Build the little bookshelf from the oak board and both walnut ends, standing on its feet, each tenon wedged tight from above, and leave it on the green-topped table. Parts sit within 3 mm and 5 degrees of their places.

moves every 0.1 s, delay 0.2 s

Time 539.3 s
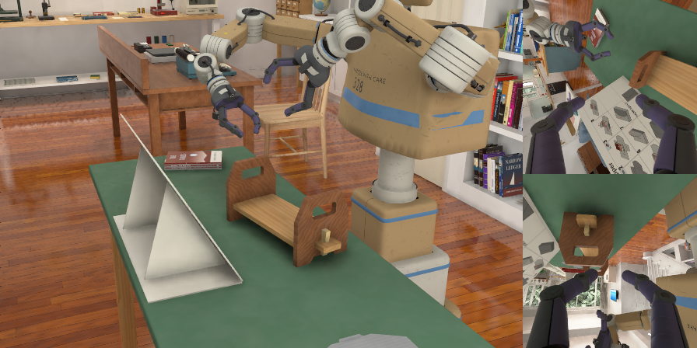C521 R489606616549558435580499560033t500475646i500525646e490548710 L509573576439566545554575462072t500545646i500457646e584541505

hold
hold
hold
hold
hold
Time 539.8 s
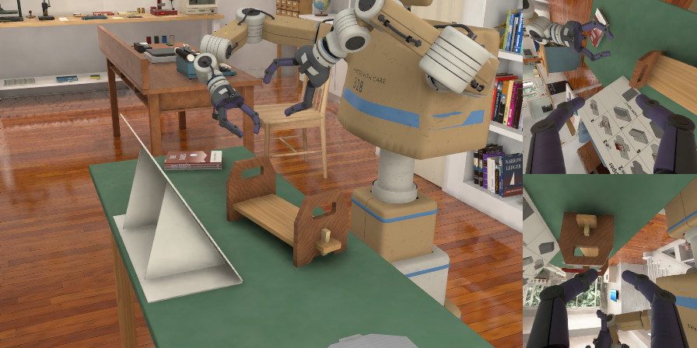C521 R489606616549558435580499560033t500475646i500525646e490548710 L509573576439566545554575462072t500545646i500457646e584541504

hold
hold
hold
hold
hold
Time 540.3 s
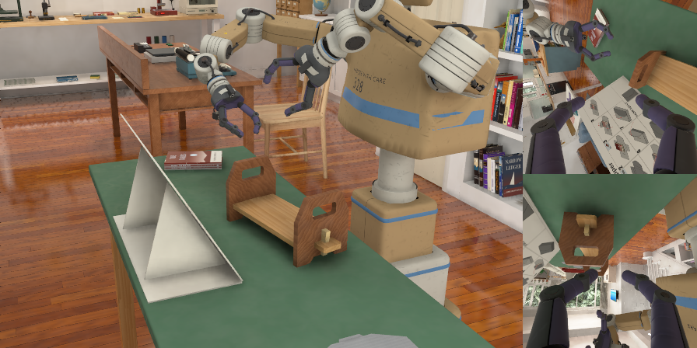C521 R489606616549558435580499560033t500475646i500525646e490548710 L509573576439566545554575462072t500545646i500457646e584541504

done
